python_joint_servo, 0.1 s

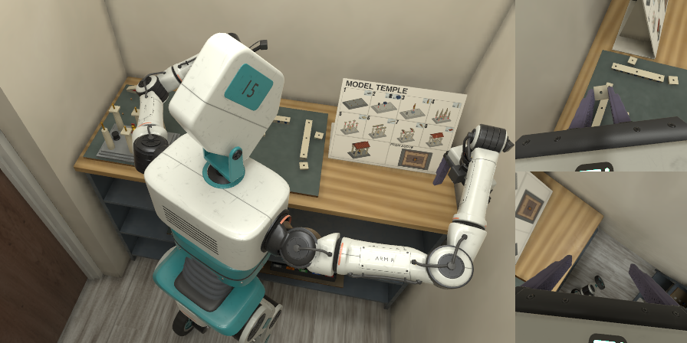R joints 124 70 -99 84 -85 111 -127, 442 -492 1119, 7 -6 -100, -64 -76 0, 128. L joints 76 48 -57 90 80 -78 -2, 614 213 1041, 44 -35 -82, -64 -77 -1, 30. Torso joints 360. Base. Camera -369 -391 2030, 51 34 -79, 57 -82 2
right.servo_j([2.167, 1.224, -1.730, 1.461, -1.490, 1.935, -2.217])
right.gripper.move(0.128)
left.servo_j([1.332, 0.831, -0.995, 1.572, 1.404, -1.362, -0.031])
left.gripper.move(0.030)
torso.move(0.360)
base.move(0.000, 0.000, 0.000)

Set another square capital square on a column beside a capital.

right.servo_j([2.168, 1.225, -1.730, 1.463, -1.491, 1.936, -2.216])
left.servo_j([1.306, 0.987, -0.921, 1.677, 1.540, -1.416, -0.129])
left.gripper.move(0.018)
